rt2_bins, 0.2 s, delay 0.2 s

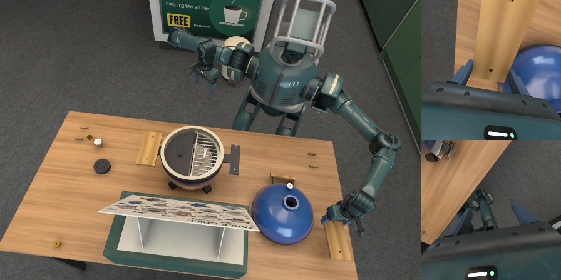R 255 -304 1001, 0 -1 -100, -26 -97 1, 85. L 540 418 868, 2 0 -100, 42 -91 0, 73. Base. Camera 1056 72 1879, -52 -21 -83, -45 89 5

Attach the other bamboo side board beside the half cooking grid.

0 128 128 128 128 128 128 58 103 98 145 128 128 124 107 128 128 128
